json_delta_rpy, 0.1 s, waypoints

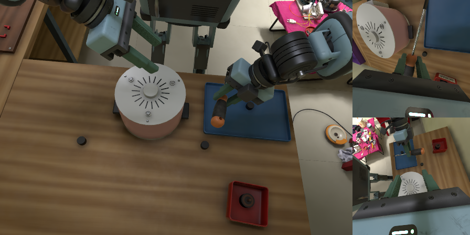R 427 -73 366, -1 67 -75, 100 1 -1, 56. L 418 111 194, 4 -44 -90, 28 86 -42, 26. Base. Camera 718 -32 730, -40 4 -92, -7 100 7

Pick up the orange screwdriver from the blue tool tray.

{"right": {"position": {"x": -0.2, "y": -0.3, "z": -0.5}, "rotation": {"roll": -0.1, "pitch": -0.4, "yaw": 0.6}}, "left": {"position": {"x": 2.8, "y": -27.9, "z": 23.0}, "rotation": {"roll": -3.2, "pitch": -10.0, "yaw": -17.5}, "grip": 0.11}, "base": {"forward": -0.1, "left": 0.1, "turn_left": 0.0}}
